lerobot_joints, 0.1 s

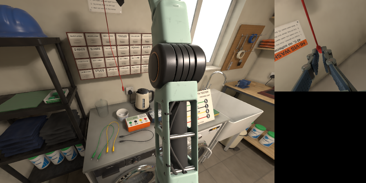R joints 16 19 6 34 63 48 133, 659 54 1835, 84 51 17, -52 85 0, 11. Torso joints 441. Base. Camera 5 105 1603, 82 -29 -49, -34 -94 0
{"j1.pos": 15.9, "j2.pos": 18.8, "j3.pos": 6.2, "j4.pos": 33.6, "j5.pos": 62.9, "j6.pos": 47.7, "j7.pos": 133.3, "grip.pos": 8, "t1.pos": 441.1, "forward.pos": 0.0, "left.pos": 0.0, "turn_left.pos": 0.0}

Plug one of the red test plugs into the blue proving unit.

{"j1.pos": 16.0, "j2.pos": 18.7, "j3.pos": 6.2, "j4.pos": 33.7, "j5.pos": 63.0, "j6.pos": 47.7, "j7.pos": 133.2, "grip.pos": 0, "t1.pos": 441.1, "forward.pos": 3.4, "left.pos": 15.4, "turn_left.pos": 0.0}
